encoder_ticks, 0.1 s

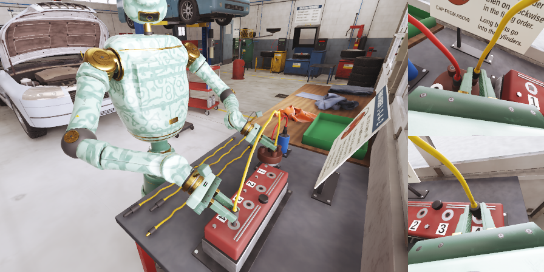R joints 43 41 -56 83 28 -33 48, 641 -251 157, 84 22 -50, 26 -97 2, 20. L joints 41 26 -64 92 7 -84 107, 590 174 149, 87 21 -45, 24 -97 2, 15. Torso joints 416. Base. Camera 819 -580 588, -57 68 -46, 78 63 -2
2541,2518,1416,2995,2372,1675,2594,20,2516,2346,1316,3095,2124,1093,3265,15,416,0,0,2048

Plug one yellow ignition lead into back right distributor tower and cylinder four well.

2541,2518,1416,2994,2373,1676,2594,0,2516,2346,1316,3093,2129,1093,3263,0,416,0,0,2048
